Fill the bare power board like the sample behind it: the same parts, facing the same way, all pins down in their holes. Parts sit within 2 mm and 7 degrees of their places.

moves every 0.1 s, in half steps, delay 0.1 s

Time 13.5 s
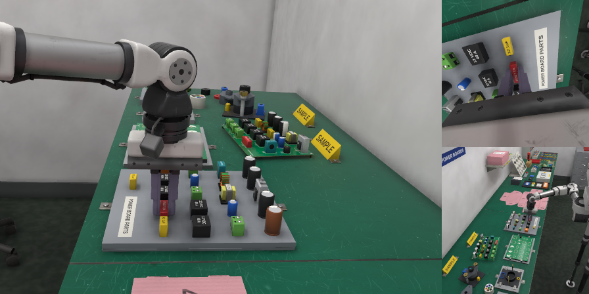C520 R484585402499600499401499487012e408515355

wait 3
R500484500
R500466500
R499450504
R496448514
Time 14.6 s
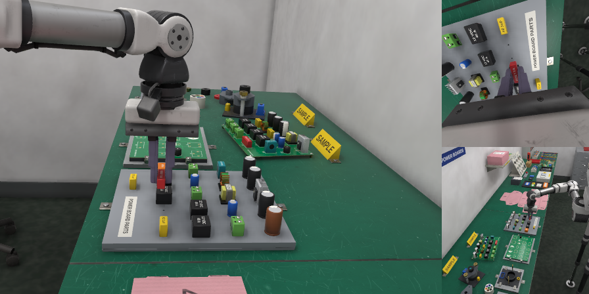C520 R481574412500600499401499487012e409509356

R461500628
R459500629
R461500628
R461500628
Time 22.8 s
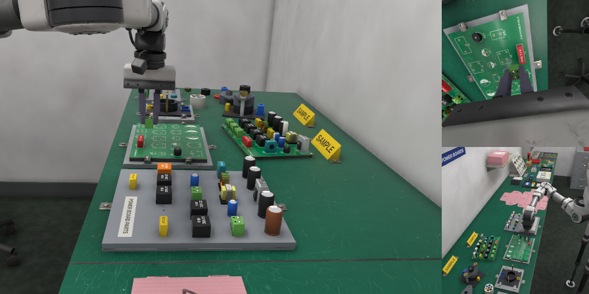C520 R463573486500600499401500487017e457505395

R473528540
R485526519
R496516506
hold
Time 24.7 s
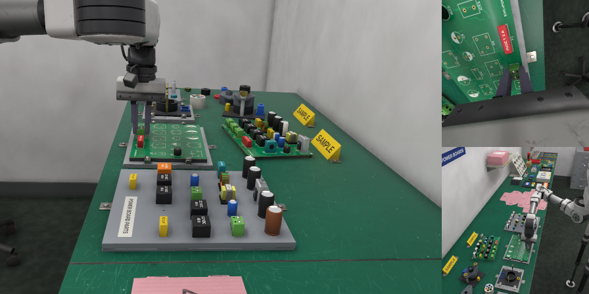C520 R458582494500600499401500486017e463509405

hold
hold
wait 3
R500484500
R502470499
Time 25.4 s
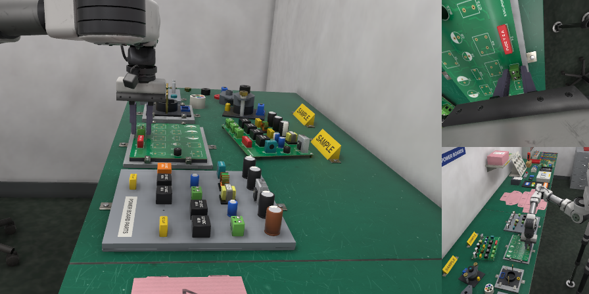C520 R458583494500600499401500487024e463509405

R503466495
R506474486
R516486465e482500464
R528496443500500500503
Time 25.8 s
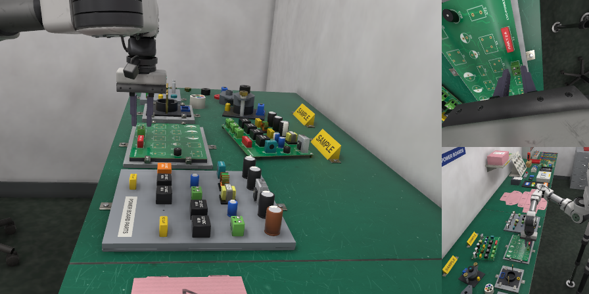C520 R459577492500600499401500487024e462506403

R541500418
R550500400
R556500392
R556500392
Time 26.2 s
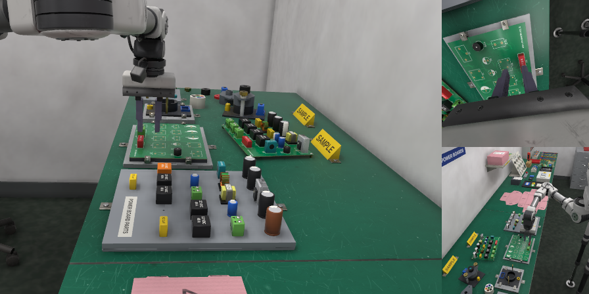C520 R467576477500600499401500487027e453506388

R555500390
R555500390
R555500390
R555500390e444510455
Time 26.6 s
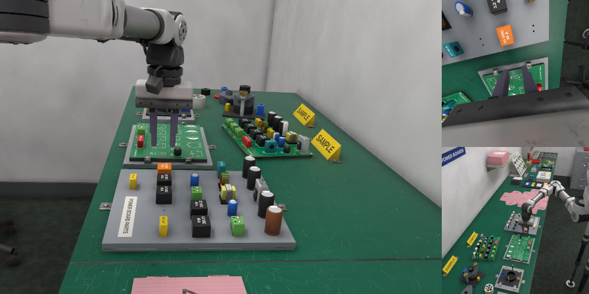C520 R478576455500600499401500487027e439507373

R555500390
R556502392
R551506397
R546512408
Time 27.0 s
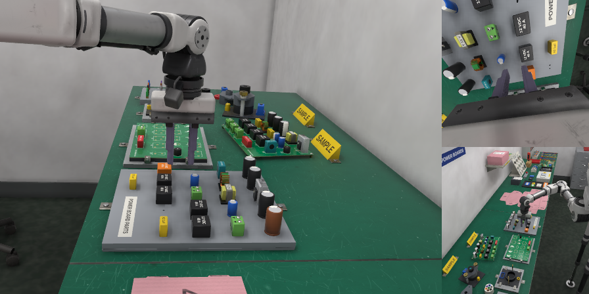C520 R489576432500600499401500487027e429509365

R535516432
R522516457
R510510480
R504504492
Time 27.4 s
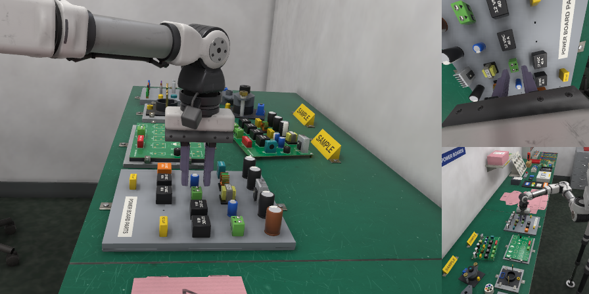C520 R496579418499600500401499487027e425511363

hold
hold
R499512503500502500500
R499522503
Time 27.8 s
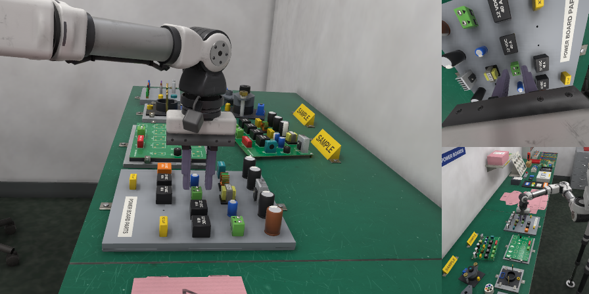C520 R496579417500600499401500487027e425511363

R500524500
R500516500
hold
hold
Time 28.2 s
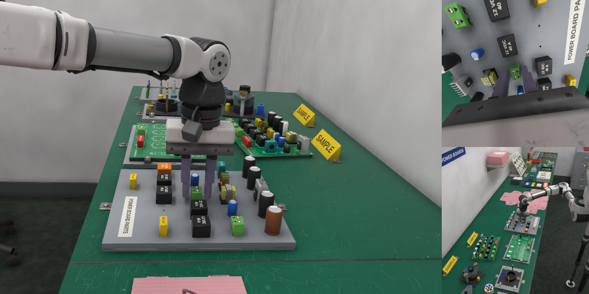C520 R496584417500600499401500488027e425513363

hold
R500500500500500500473
hold
hold
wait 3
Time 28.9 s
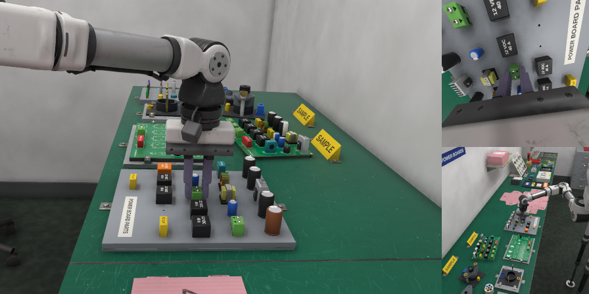C520 R496584417500600499401500488017e425513363

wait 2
R501484502
R498468507
R489446525
R477438547
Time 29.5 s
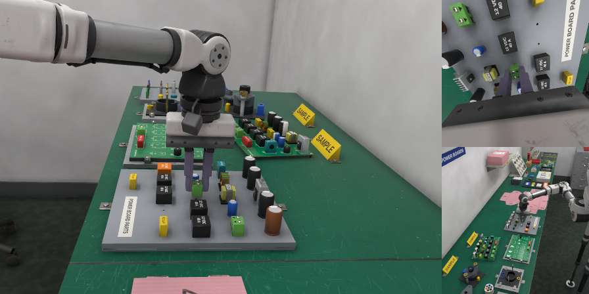C520 R496579418500600499401500488017e425511363

R466450576
R456474598
R449492609
R449498611
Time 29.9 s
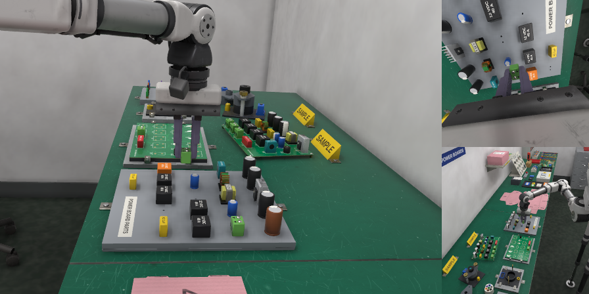C520 R489571434500600499401500488017e428505366

R450500613e555500539
R450500613
R448500613
R448500611
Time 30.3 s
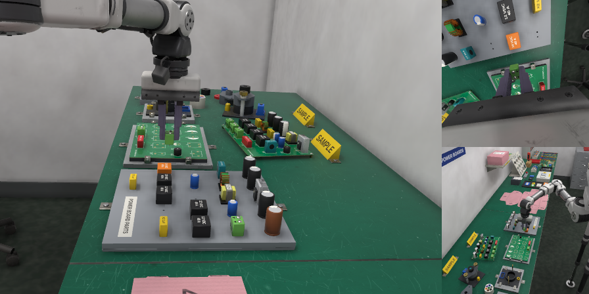C520 R478571457500600499401500488017e439504374

R448500611
R449502611
R450502613
R449500611
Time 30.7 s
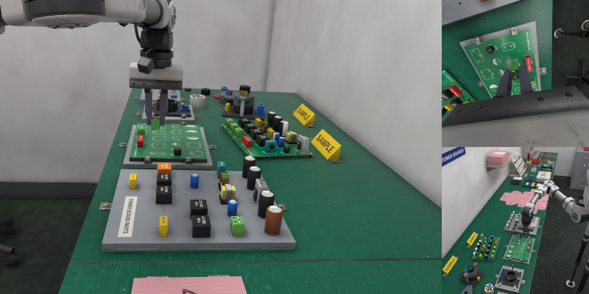C520 R468571480500600499401500488017e453502389

R453500603
R458504593
R468518571
R479532545
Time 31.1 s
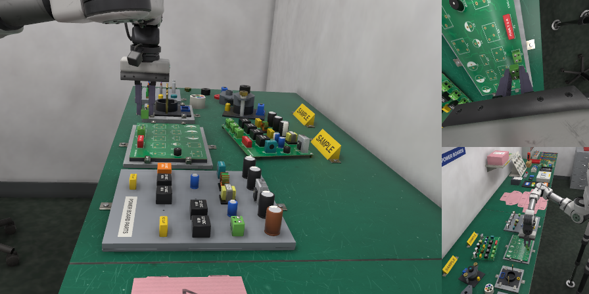C520 R459572500500600499401500488017e464501409

R490536520
R498530507
hold
R500506500
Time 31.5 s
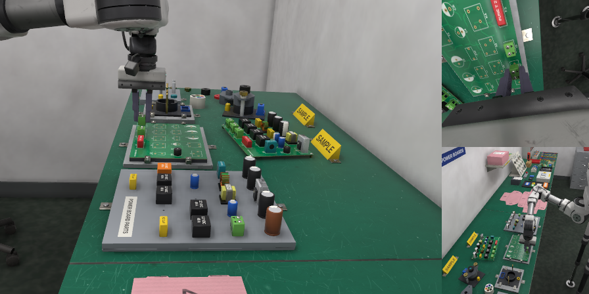C520 R457578504500600499401500488017e467504416

hold
hold
R502506499
R501510497
R500514500
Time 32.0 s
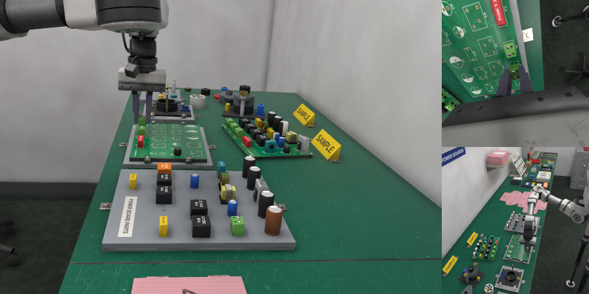C520 R457579504500600499401500488017e467505416

R500512500
R500512500
R500510500
R500508500
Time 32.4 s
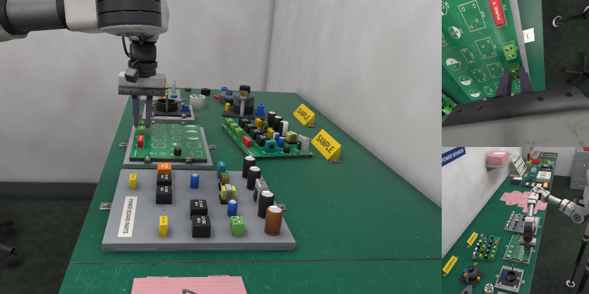C520 R457582504500600499401500488017e467506416

hold
hold
R500502500500498500510
R500502500500498500507
R500502500500500500500
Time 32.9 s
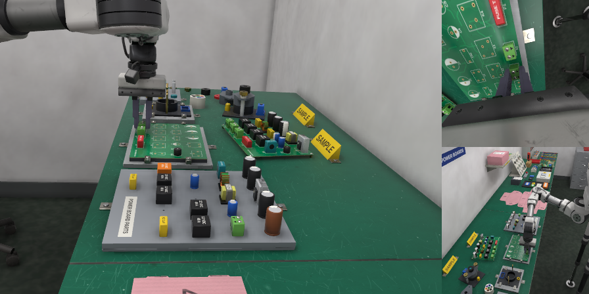C520 R457582504501600499401500487017e467507416

hold
hold
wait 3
R500486500
R501472497
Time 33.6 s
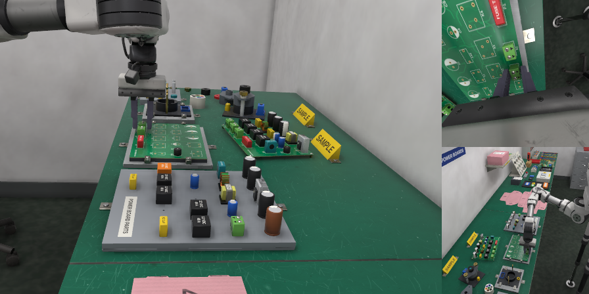C520 R457582504500600499401500487024e467507416

R503466495
R508474485
R519486462
R534494435
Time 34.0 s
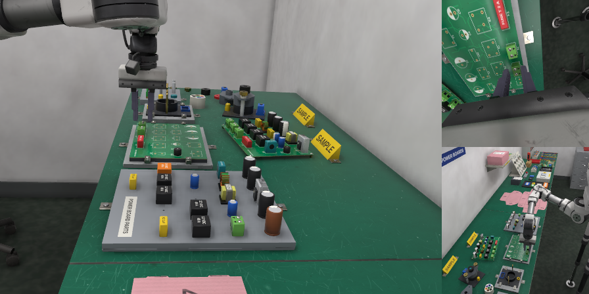C520 R458577502501600499401500487024e466504414

R548498407
R559500389500500500503e446508391
R564500379
R563500377
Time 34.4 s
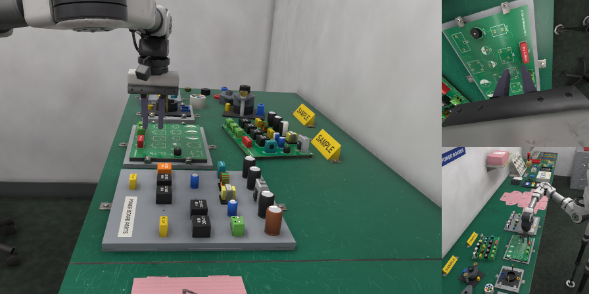C520 R468576483500600500401500487024e458504397

R563500375
R563500375
R563500377
R563500377
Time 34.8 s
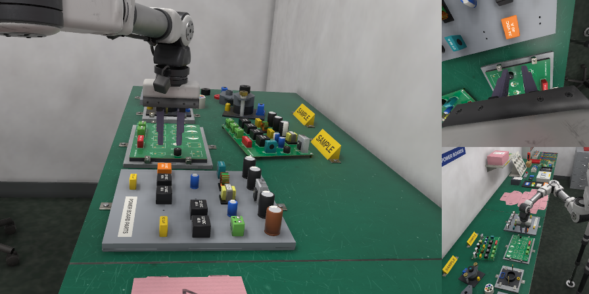C520 R481576457500600500401500487027e444505378

R563500377
R563500377
R563500377
R563500377
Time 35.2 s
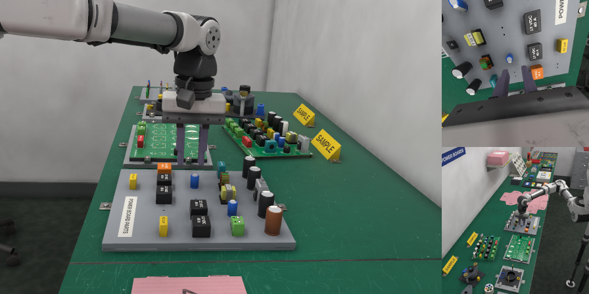C520 R494576432500600500401500487027e432506368

R563500377
R561500377
R559506382
R553512397
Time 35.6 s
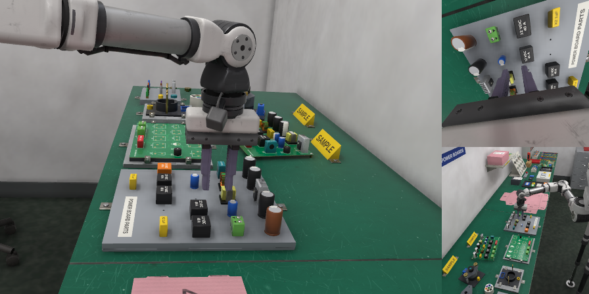C520 R506576407499600500401499487027e427508364

R541516424
R526516452
R512512479
hold
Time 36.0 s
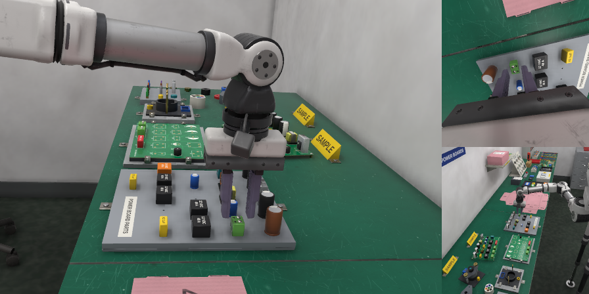C520 R513579392499600500401499487027e428511364

hold
hold
R500510500
R500522500
